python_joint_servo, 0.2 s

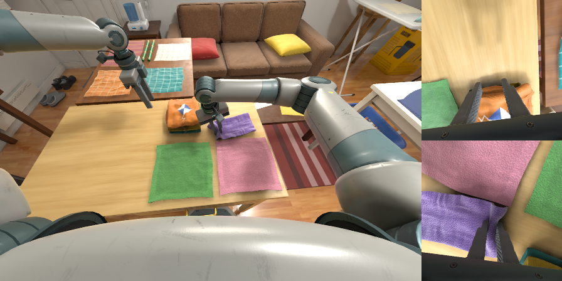R joints 76 15 -90 104 72 -101 71, 538 -33 776, 6 -20 -98, -29 94 -21, 17. L joints 110 46 -118 101 104 -71 -36, 616 277 897, 1 -7 -100, 100 7 0, 44. Torso joints 629. Base. Head 0 57. Camera 125 2 1340, 54 0 -84, 0 -100 0
right.servo_j([1.325, 0.262, -1.573, 1.809, 1.255, -1.761, 1.245])
right.gripper.move(0.017)
left.servo_j([1.924, 0.795, -2.061, 1.758, 1.816, -1.239, -0.635])
left.gripper.move(0.044)
torso.move(0.629)
base.move(0.000, 0.000, 0.000)
head.move(0.001, 1.001)

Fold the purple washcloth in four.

right.servo_j([1.354, 0.241, -1.626, 1.793, 1.266, -1.765, 1.269])
right.gripper.move(0.014)
left.servo_j([1.924, 0.793, -2.061, 1.756, 1.817, -1.240, -0.635])
head.move(0.001, 0.998)
